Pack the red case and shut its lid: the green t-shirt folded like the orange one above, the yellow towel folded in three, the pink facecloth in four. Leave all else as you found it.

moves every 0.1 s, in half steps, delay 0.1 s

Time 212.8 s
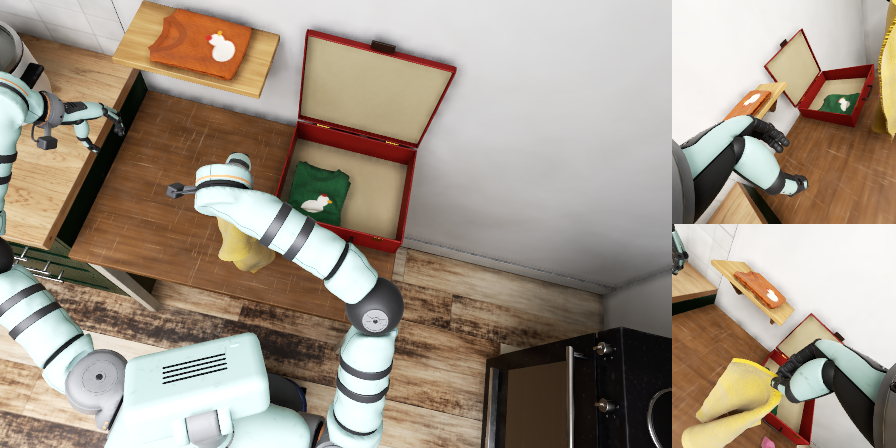C566 R473692350490600502523500597000t516539602i517546605m504545604e534670288 L405706379516598487437500422044t513489605i517432605m503432606e364708313

hold
hold
hold
R502498497
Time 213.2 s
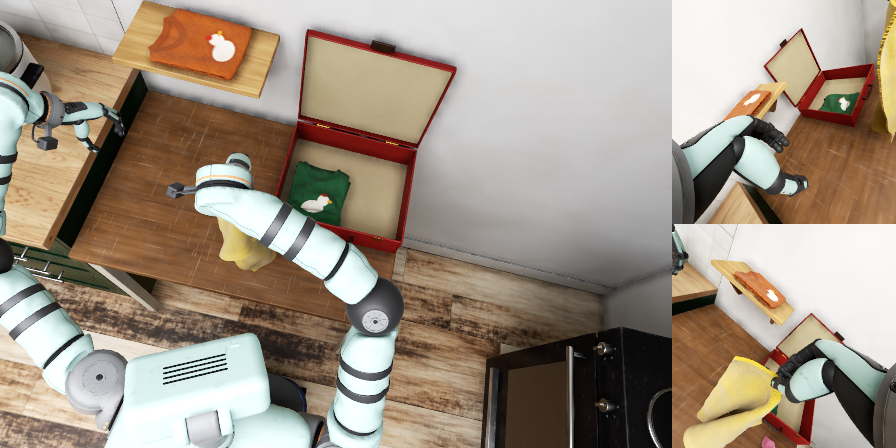C566 R473692349490599502523500597000t516539602i517546605m504545604e534670288 L406706379516598488437500422044t513489605i517432605m503432606e364708313

R503498495 L502496497
R506496494 L504496493 B501501500
R507496493 L507496493 B501503500
R507496493 L507496493 B502504500
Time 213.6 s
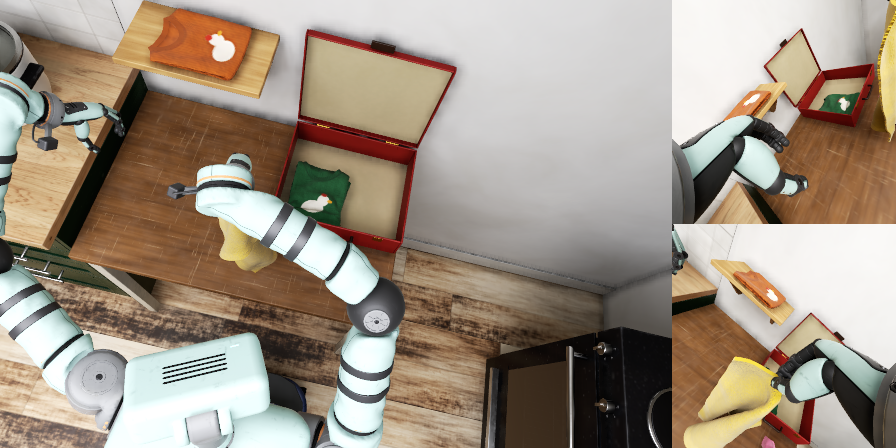C566 R473692349490599502523500597000t516539602i517546605m504545604e534670288 L406706378515598488437500422044t513489605i517432605m503432606e363708313

R506496490 L505498492 B502504500
R509498489 L508498491 B503505500
R513498487 L513496487 B503506500
R513496487 L514496485 B503506500
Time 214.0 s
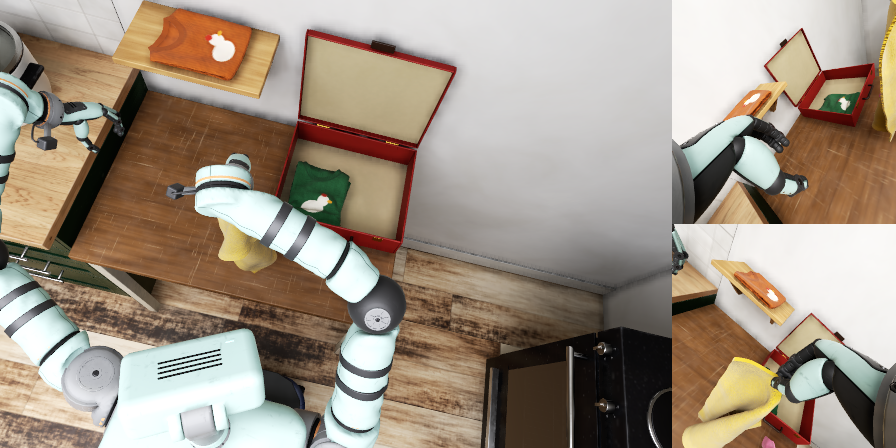C566 R473692349490599502523500597000t516539602i517546605m504545604e535670289 L405706379516598488437500422044t513489605i517432605m503432606e362708314

R514496485 L514496485 B504507500
R515496484 L514494485 B505508500
R514498485 L514496485 B505508500
R517496485 L515498484 B505509500
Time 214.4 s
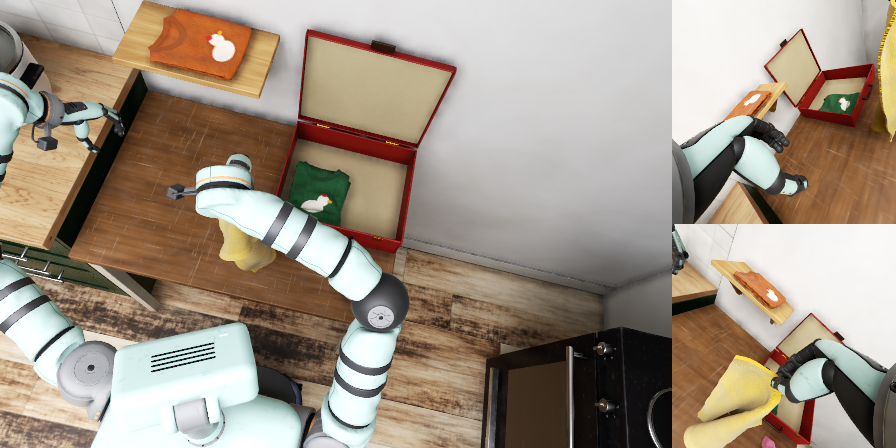C566 R473692349490599502523500597000t516539602i517546605m504545604e536669290 L406706379515598488437500422044t513489605i517432605m503432606e358708315

R519496481 L519496481 B505510500
R520496480 L520496480 B505511500
R518496479 L520496480 B506511500
R521496478498500499500 L520496480 B507512500
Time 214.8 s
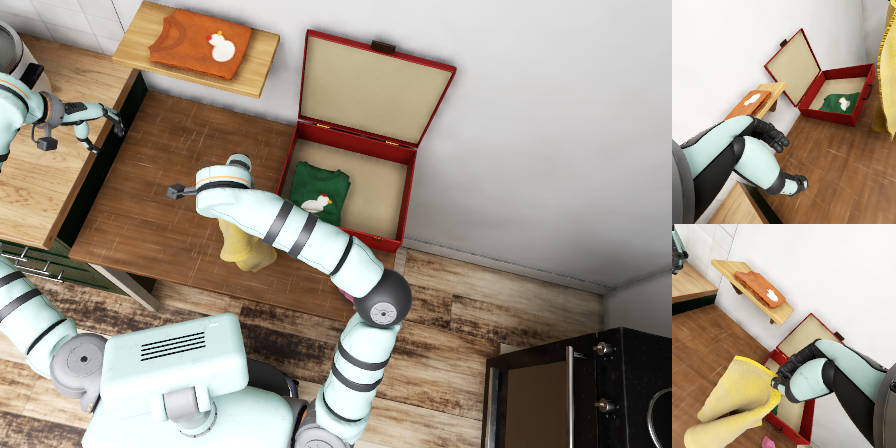C566 R473692349490599502523500597000t516539602i517546605m504545604e537668291 L405706378515598488437500422044t513489605i517432605m503432606e352708318

R523498479 L523498479 B507512500
R523498479 L523498479 B507513500
R524496477 L522496476 B507513500
R523496475 L523496475 B507513500
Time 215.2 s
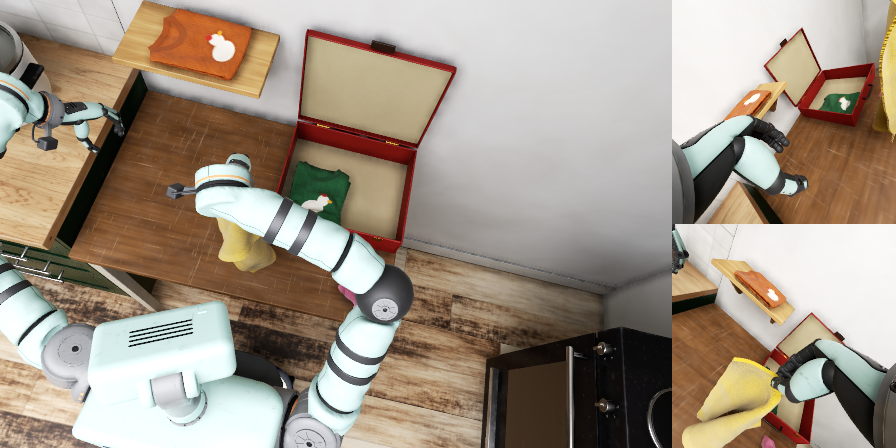C566 R473692349490600502523500597000t516539602i517546605m504545604e537667293 L405706379515598488438500422044t513489605i517432605m503432606e347708321

R523496475 L525496476 B507514500
R528496475 L526496474 B507514500
R525498476 L525498476 B508514500
R525498476 L525496476 B508515500
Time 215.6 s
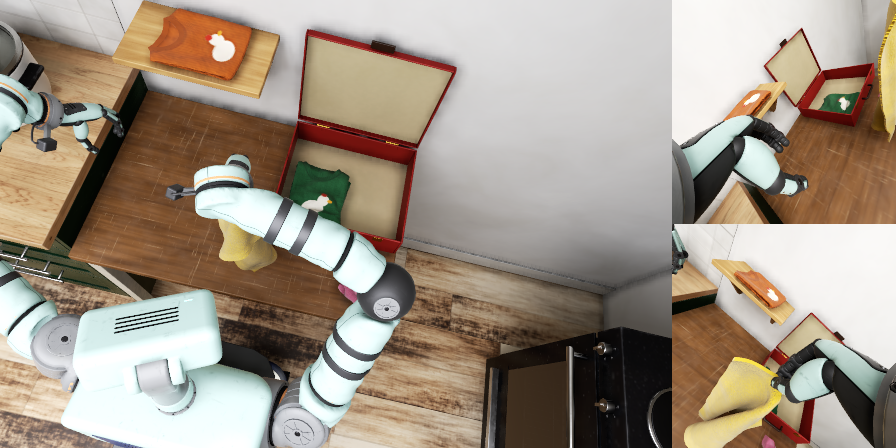C566 R473692349490600502523500597000t516539602i517546605m504545604e538667293 L405706378515598488438500422044t513489605i517432605m503432606e342707324

R527496477 L527496477 B508515500
R526496474 L526496474 B508515500
R527496472 L527496472 B508515500
R526496474 L526496474 B508515500
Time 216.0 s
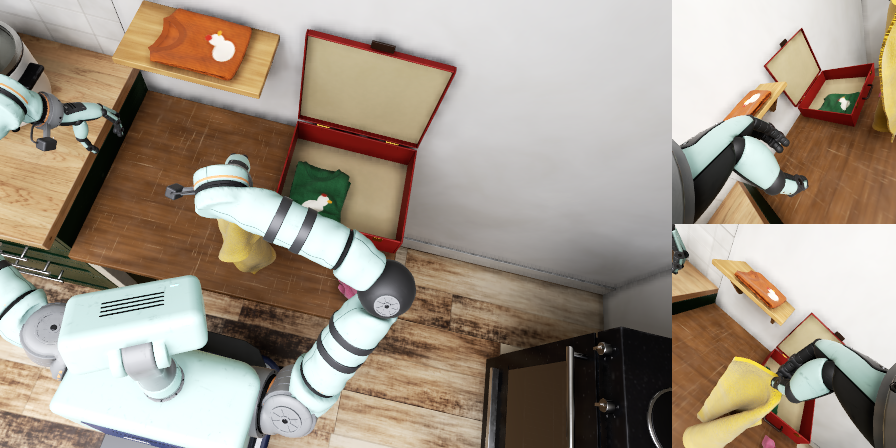C566 R473692349490600502523501597000t516539602i517546605m504545604e538667294 L405706378515598488438500422044t513489605i517432605m503432606e337706329

R526496474 L526496474 B508515500
R528496475 L526496474 B508515500
R526498474 L525498476 B508514500
R525498476 L525498476 B508514500
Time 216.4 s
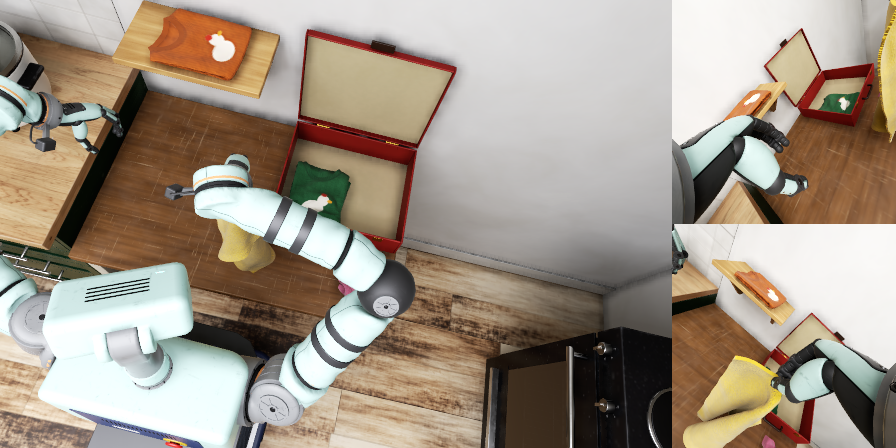C566 R473692349490600502523500597000t516539602i517546605m504545604e538667294 L405706378515598488438500422044t513489605i517432605m503432606e332705334

R527496477 L528496475 B508514500
R525496476 L526496474 B508514500
R523498475 L522496476 B507514500
R522498476 L522496476 B507514500
